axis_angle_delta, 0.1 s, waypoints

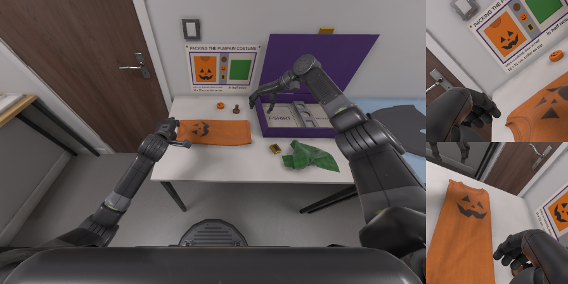R 600 -222 988, -7 4 -100, 45 89 0, 63, tips 15 8 125, 21 86 126, 4 86 125, -12 87 122, -27 89 109. L 510 171 916, 42 -1 -91, -91 1 -42, 63, tips 15 -8 124, 21 -86 125, 4 -86 125, -13 -87 122, -28 -89 109. Base. Head 0 52. Camera 74 0 1421, 60 0 -80, 0 -100 0

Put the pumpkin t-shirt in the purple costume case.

right gripper: 6.3; thumb: 0.0 0.0 0.0; index: 0.0 0.0 0.0; middle: 0.0 0.0 0.0; ring: 0.0 0.0 0.0; little: 0.0 -0.1 0.0
left rotation: 0.09 -0.87 0.49 0.5; gripper: 6.4; thumb: 0.0 -0.1 0.0; index: 0.0 0.0 0.0; middle: 0.0 0.1 0.0; ring: 0.0 0.0 0.0; little: 0.0 0.1 0.0
base: 0.1 -3.8 5.6
head: 0.1 0.0
